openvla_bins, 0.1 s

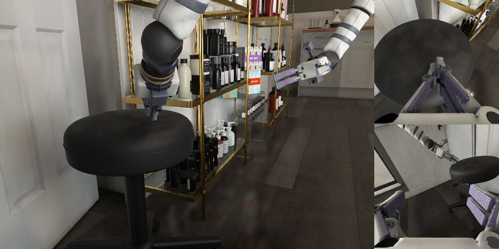R 319 -138 844, -70 34 -63, -64 10 76, 120. L -85 -35 676, -19 44 88, 96 -9 26, 0. Camera 712, -3 -97 -26

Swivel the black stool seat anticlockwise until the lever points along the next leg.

128 128 128 128 128 128 255 128 130 129 128 128 128 0
